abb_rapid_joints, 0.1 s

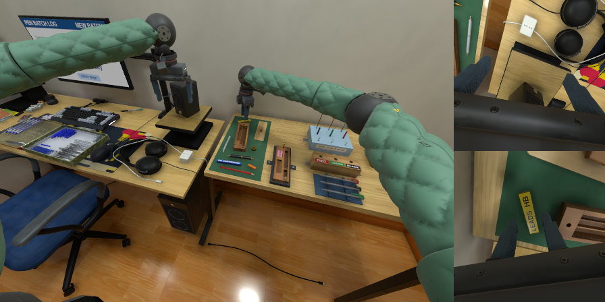R joints 88 13 -91 62 88 -87 -63, 975 22 41, 0 0 -100, -93 -36 0, 37. L joints 102 55 -89 109 99 -98 55, 733 286 236, 0 0 -100, 0 100 0, 110. Torso joints 559. Camera 148 14 523, 74 9 -67, 13 -99 0
T_ROB_R: MoveAbsJ [87.7,13.2,-91.4,61.6,88.4,-86.7,-62.6], vmax, fine, tool0;
T_ROB_R: g_MoveTo 36.9;
T_ROB_L: MoveAbsJ [101.6,54.9,-88.7,108.7,99.3,-97.9,54.6], vmax, fine, tool0;
T_ROB_L: g_MoveTo 110.0;
Set_torso [559.3];

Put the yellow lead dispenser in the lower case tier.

T_ROB_R: MoveAbsJ [87.0,13.1,-91.5,61.5,87.9,-86.2,-63.1], vmax, fine, tool0;
